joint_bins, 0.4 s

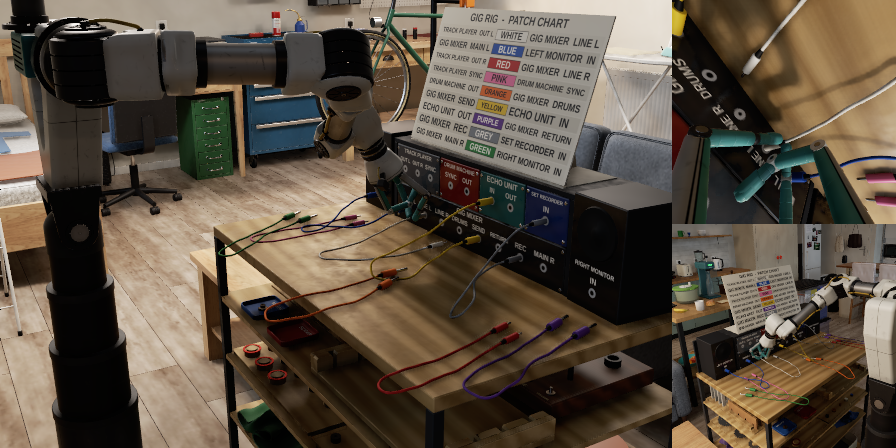R joints 91 21 -122 91 54 -54 -25, 732 -42 20, 50 -1 -87, -37 90 -22, 27, tips 0 -9 178, -38 -22 123, -4 6 176. Torso joints 411. Base. Camera -212 -1421 569, 45 84 -31, 88 -48 -2

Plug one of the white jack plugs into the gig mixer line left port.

129 128 129 128 132 128 126 23 128 119 117 169 152 164 118 133 119 128 128 128 128
